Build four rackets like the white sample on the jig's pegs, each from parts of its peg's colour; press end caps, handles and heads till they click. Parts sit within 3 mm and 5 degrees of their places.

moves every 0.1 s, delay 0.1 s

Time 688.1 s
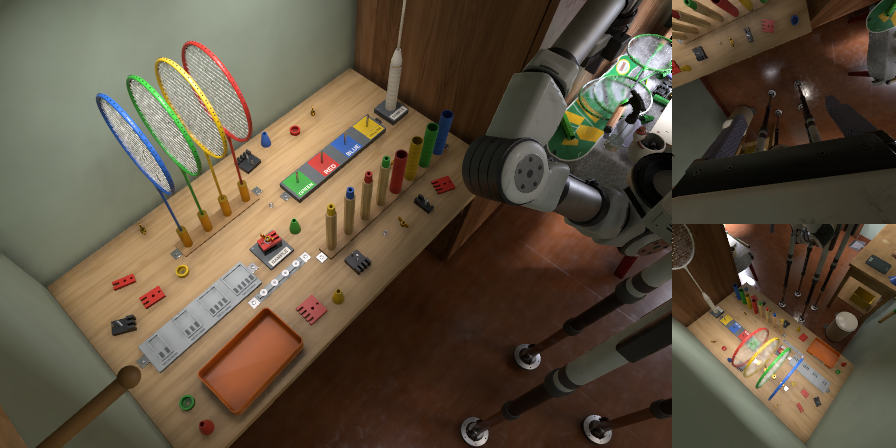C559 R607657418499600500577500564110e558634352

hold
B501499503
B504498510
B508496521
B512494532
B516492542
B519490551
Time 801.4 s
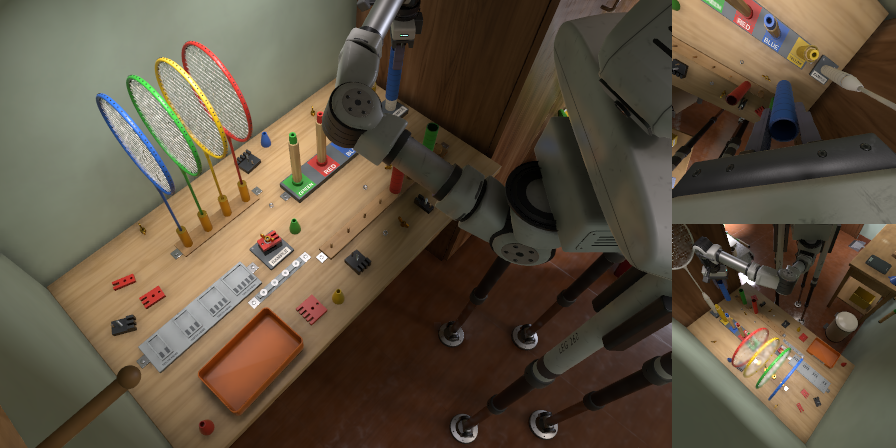C559 R532693479500600500498500600031e506653395

R453479499
R456489500
R462499501
R474509501
R485514501
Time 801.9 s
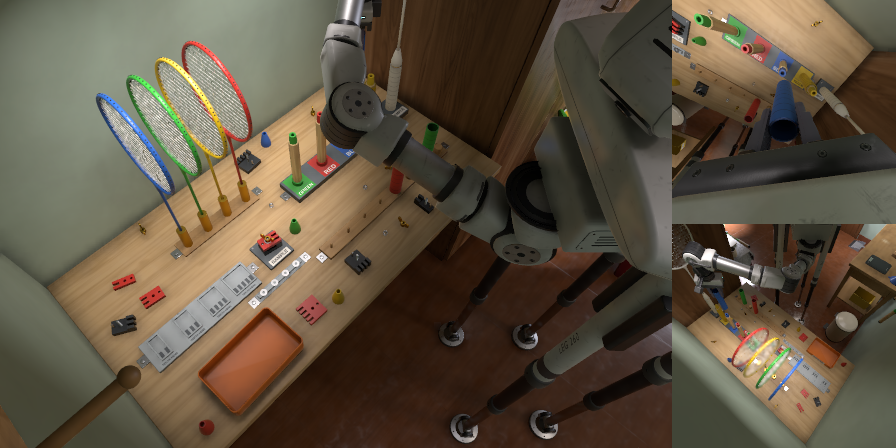C559 R510685479500600500498500600031e505651393

R493514501
R498510500
R500505500
R500502500
hold
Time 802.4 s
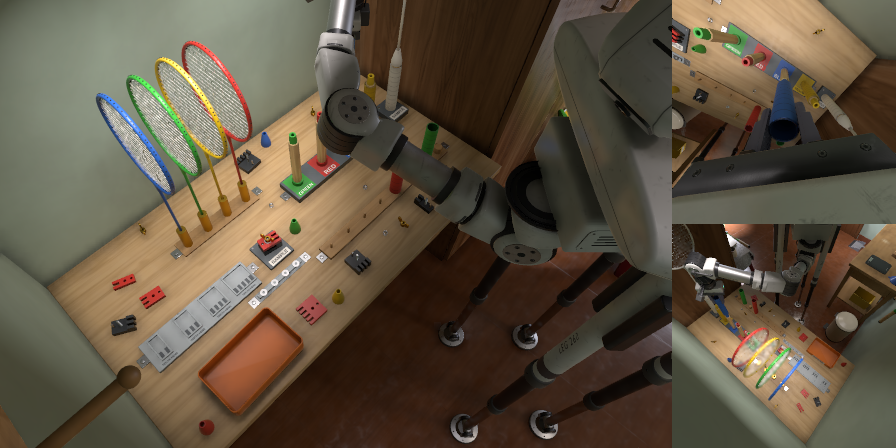C559 R505690479500600500498500600031e504654392

hold
R501513500
R501524500
R500526500
R500518500
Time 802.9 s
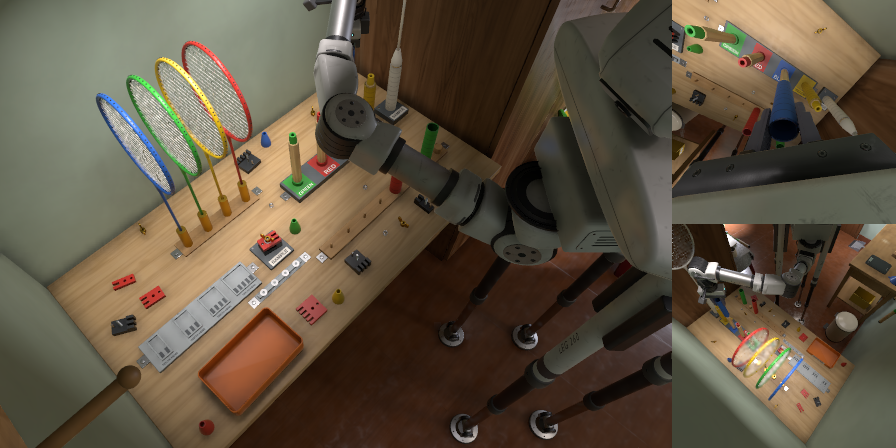C559 R506696479500600500498500600031e503656391

R501513500
R500514500
R499521500
R500528500
R501536500
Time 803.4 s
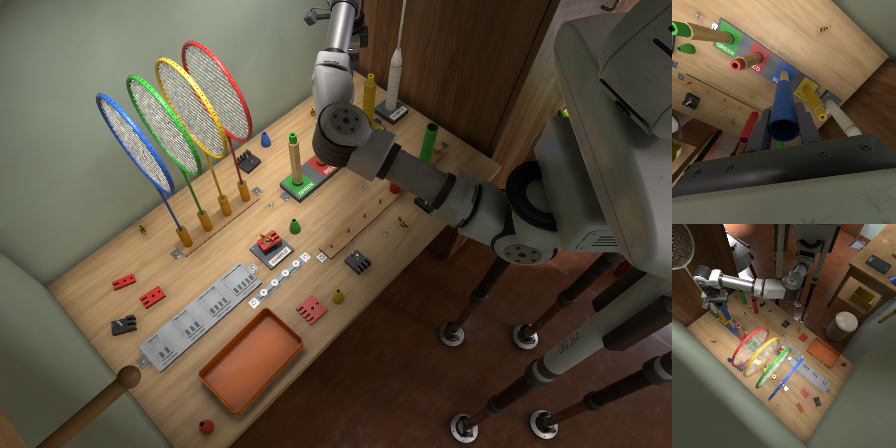C559 R505706479500600500498500600031e501660391

R500541500
R500544500
R500544500
R500542500
R500539500
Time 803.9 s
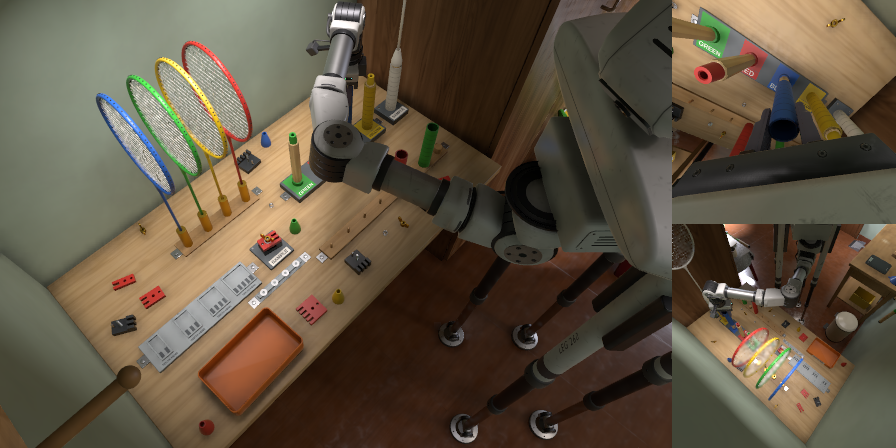C559 R506727479500600500498500600031e499670390

R500530500
R500522500
R500511500
hold
hold
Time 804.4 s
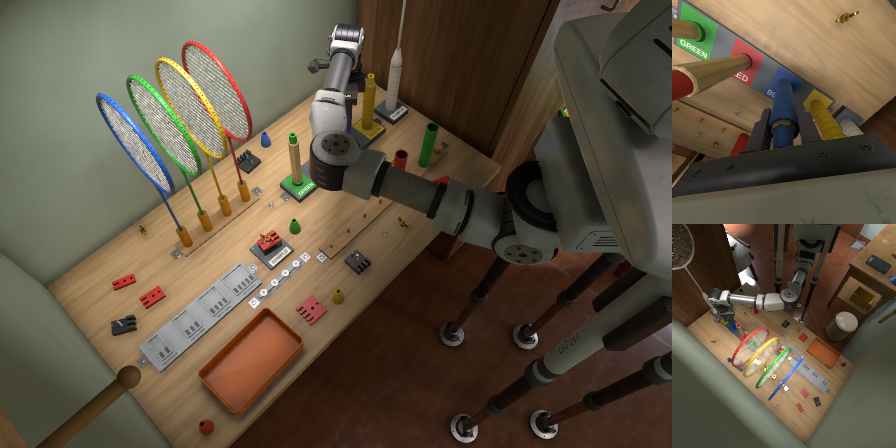C559 R506738479500600500498500600031e499677390

R500503500500500500522
hold
hold
hold
hold
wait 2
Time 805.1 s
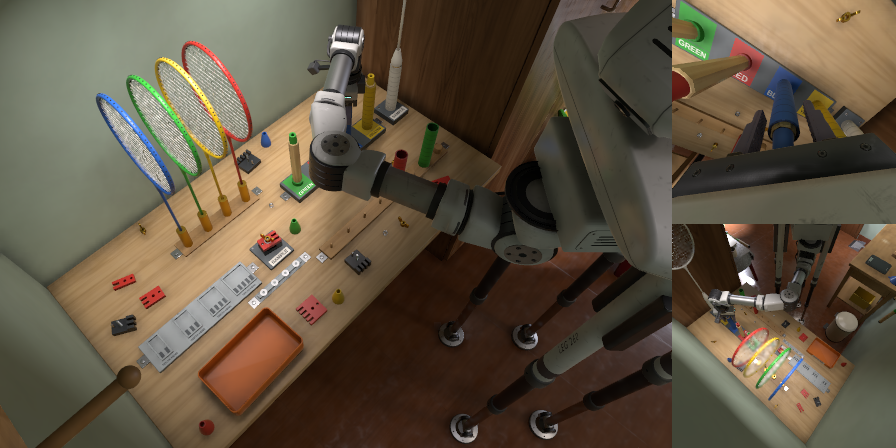C559 R506739479500600500498500600053e499677390

hold
hold
R500495500
R500490500
R503482500
R507477499
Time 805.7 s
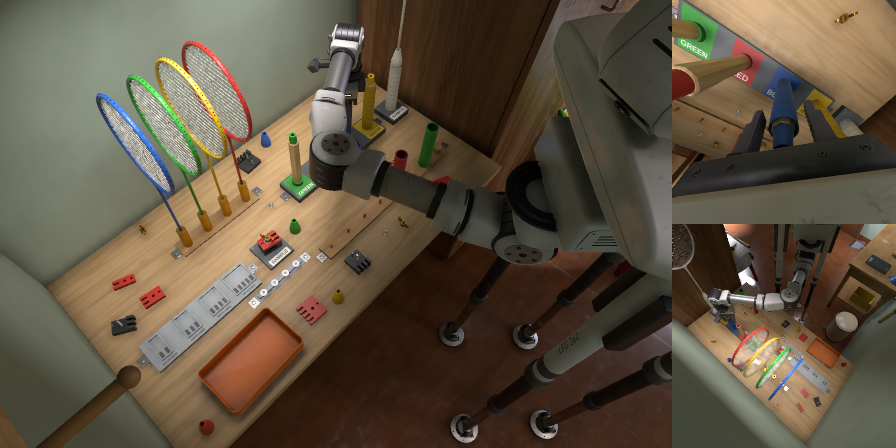C559 R506737480500600500498500600053e499676390

R516474496
R524474491
R530479480
R533484471
R533493462
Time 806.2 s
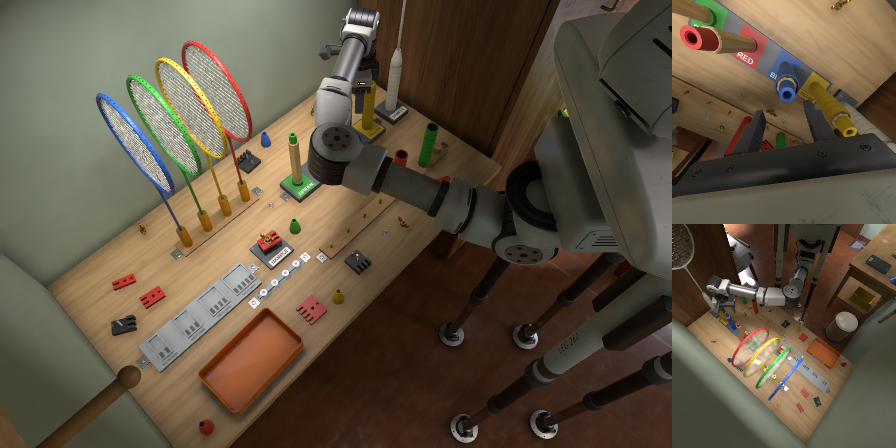C559 R515725476499600500498500600053e498669387

R533499456
R531505452e491503466
R530510452
R527516457
R525522463
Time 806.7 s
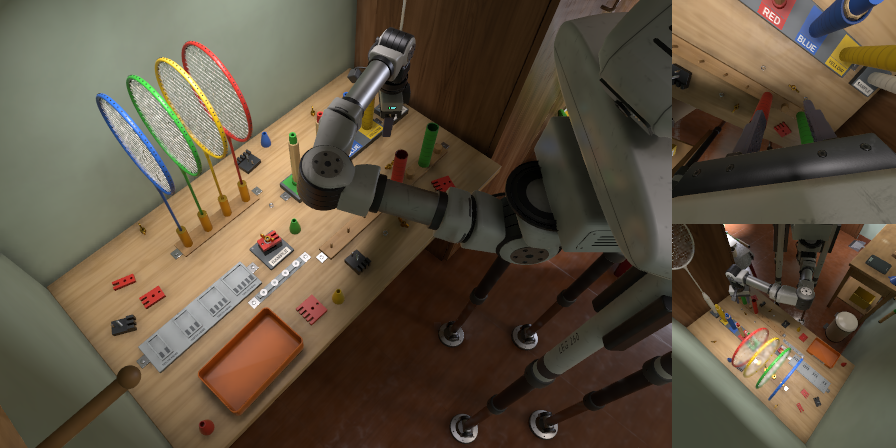C559 R531725454499600501498499600053e494668371

R519527473
R513530483
R507530492
R503527497
R501519499
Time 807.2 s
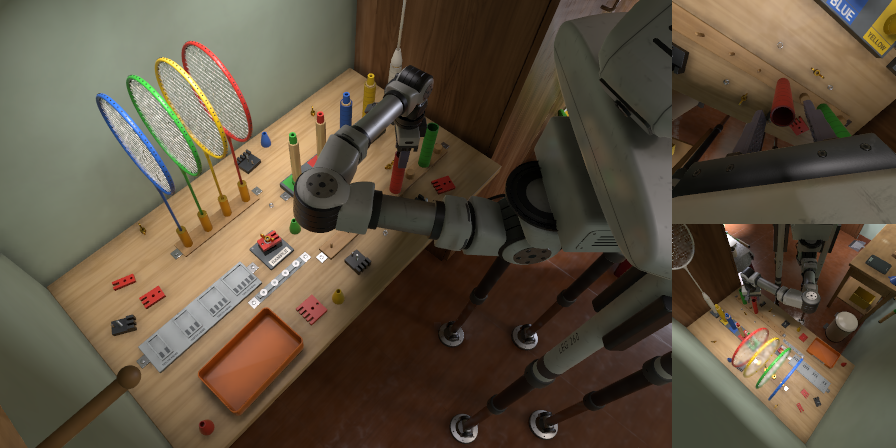C559 R539738442499600500498500600053e493674365

R500512500
R500506500
hold
hold
hold
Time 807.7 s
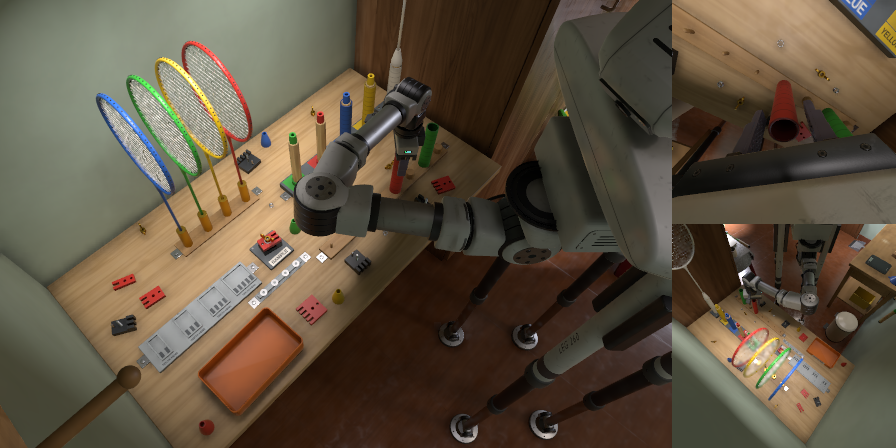C559 R540744441499600500498500600053e492677365

R500499500500500500473
hold
hold
hold
hold
hold
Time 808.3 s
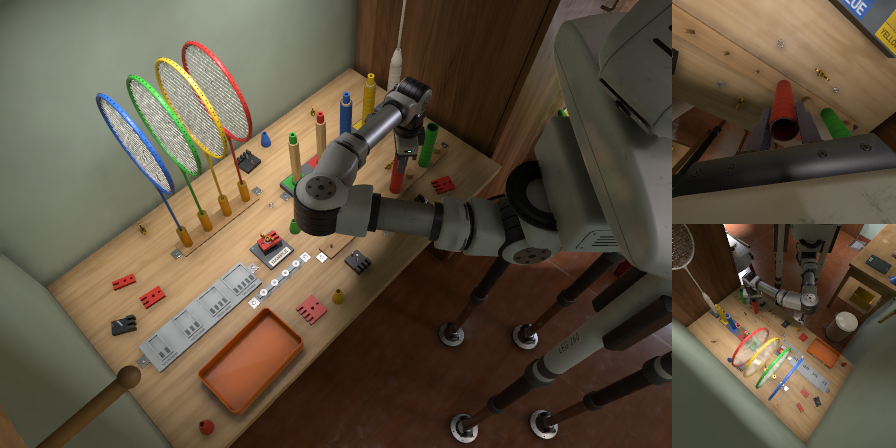C559 R540744441499600500498500600031e492677365

hold
R500500500500500500493
R500497500500500500504
R500493500
R500485500
R500476500
R500469500
R500467500
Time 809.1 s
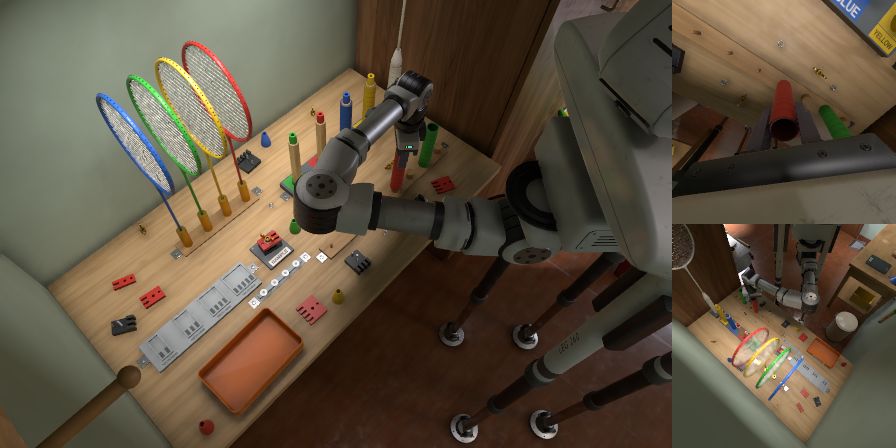C559 R540738441499600500498500600031e493674365

R500471500
R500479500
R500488500
hold
R500499500
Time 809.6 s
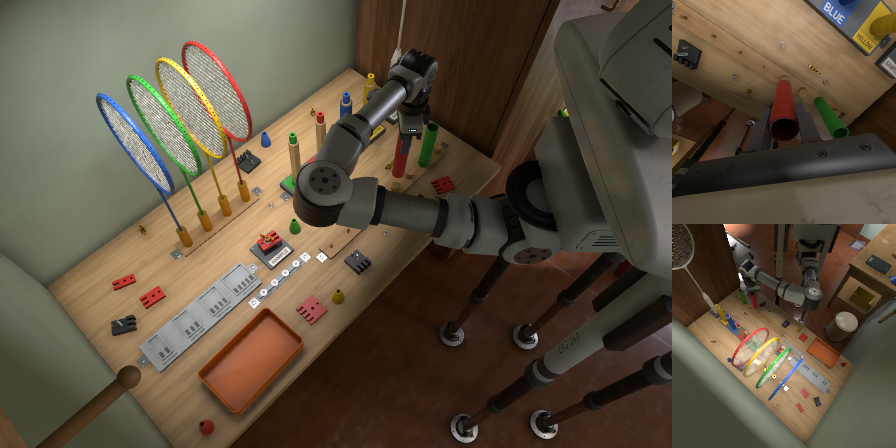C559 R540726441499600500498500600031e493667364

hold
hold
R495496502
R488490505
R478480509
R470471512
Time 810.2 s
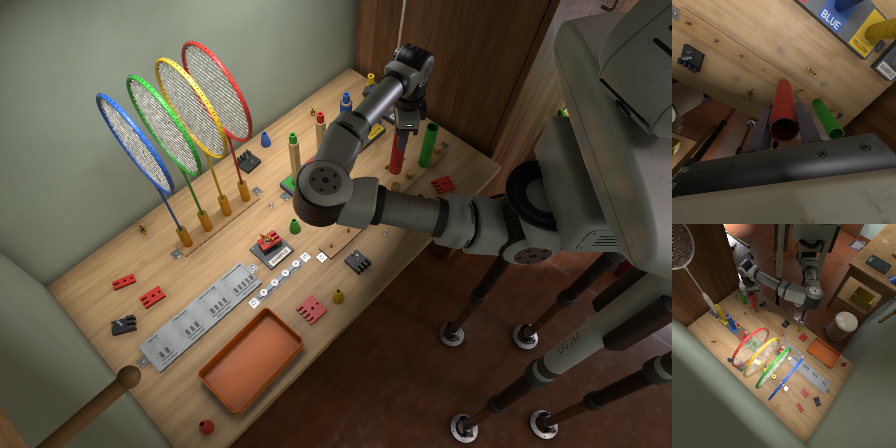C559 R537723443499600500498500600031e493666364

R465464514
R463460515
R462458515
R462458515
R462459516
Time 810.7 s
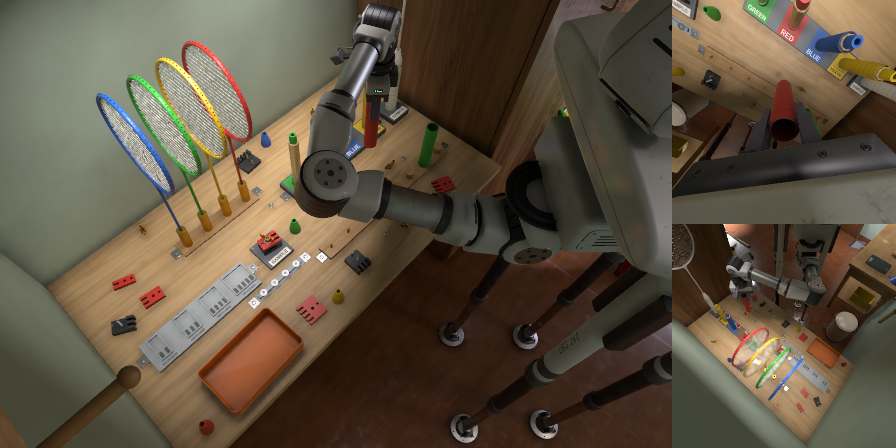C559 R518703450500600500498500600031e495660363

R461460517
R460465518
R459471518
R462484517
R466495514
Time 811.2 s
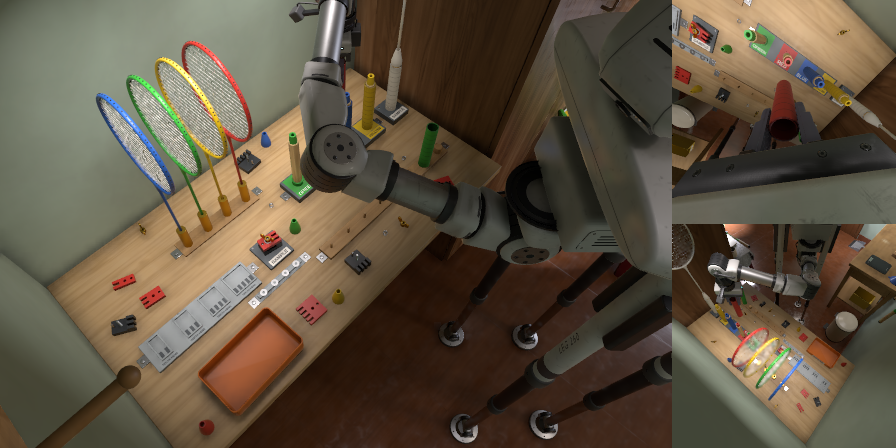C559 R498685458500600500498500600031e498652371

R476508510
R485514507
R493514503
R498510501
R500505500
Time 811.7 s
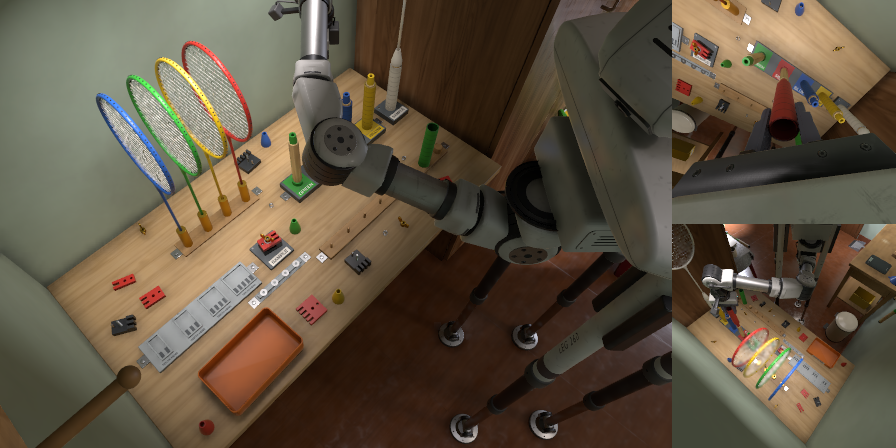C559 R489689462500600500498500600031e498654376

hold
hold
R500513500
R500525500
R500526500
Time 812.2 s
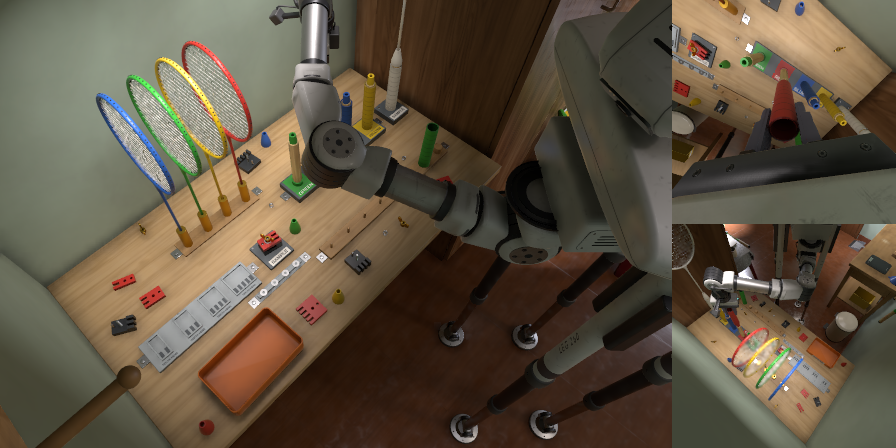C559 R489693462500600500498500600031e498655375

R501518500
R501513500
R500514500
R500520500
R500528500
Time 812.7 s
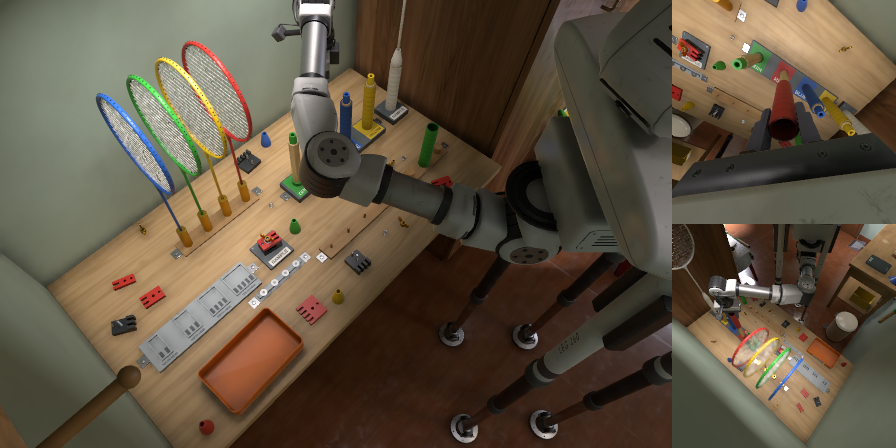C559 R489702462500600500498500600031e496660374

R500536500
R500541500
R500544500e496525497
R500544500e496527498
R500543500e497525498
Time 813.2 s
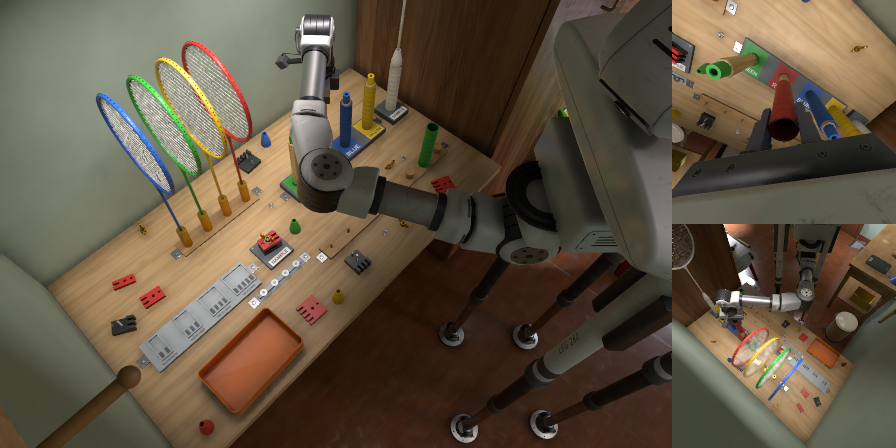C559 R489722462500600500498500600031e494670373

R500539500e498520499
R500531500e500515499
R500521500
R500511500
R500503500
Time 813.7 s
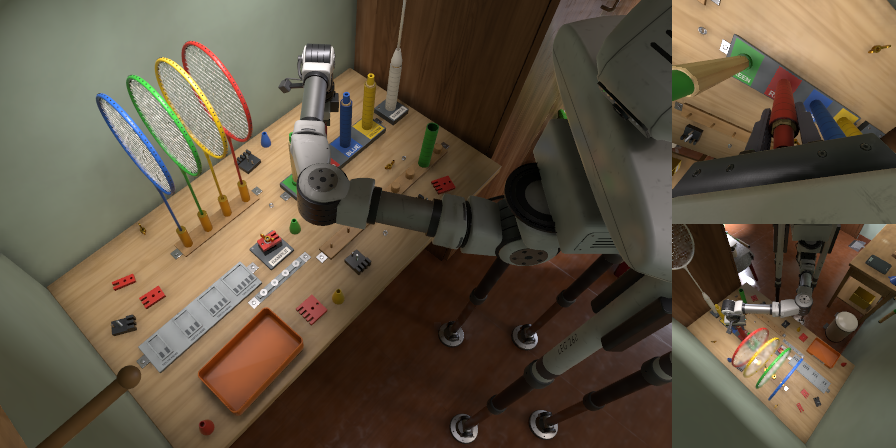C559 R489738462500600500498500600031e493679372

hold
hold
R500503500500500500522
hold
hold
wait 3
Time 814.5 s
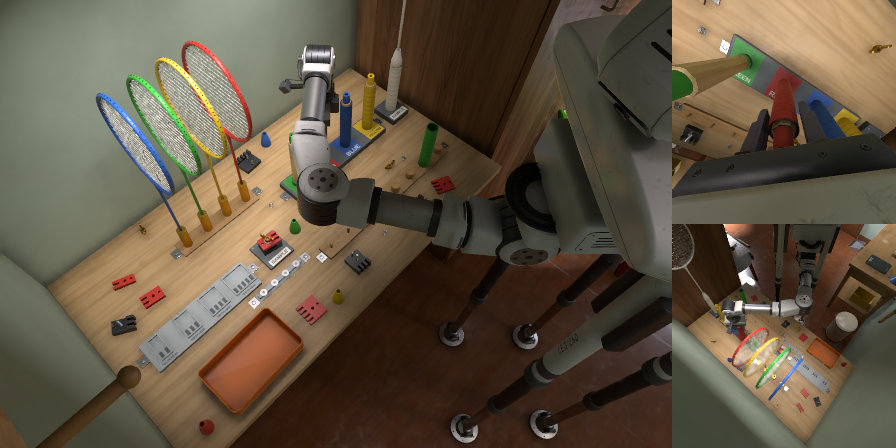C559 R489739462500600500498500600047e493680372

hold
hold
hold
hold
R500495500
R500490500
